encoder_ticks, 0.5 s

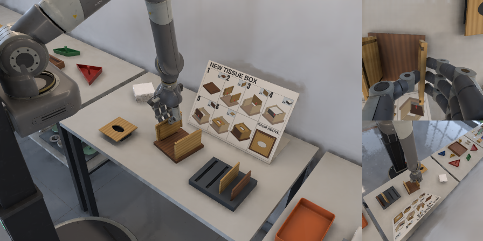R joints 15 55 9 113 -11 12 -92, 534 -23 113, 5 10 -99, 4 99 11, 3, tips 0 -14 175, 30 12 178, 0 12 178, -30 12 177. Torso joints 927. Base. Camera -181 -874 974, 53 58 -62, 74 -68 0
2217,2678,2155,3330,1925,2187,996,3,0,-14,175,30,12,178,0,12,178,-30,12,177,927,0,0,2048

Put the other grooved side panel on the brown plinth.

2217,2688,2153,3325,1924,2181,998,0,0,12,161,30,-3,171,0,-3,171,-30,-2,172,927,0,0,2048
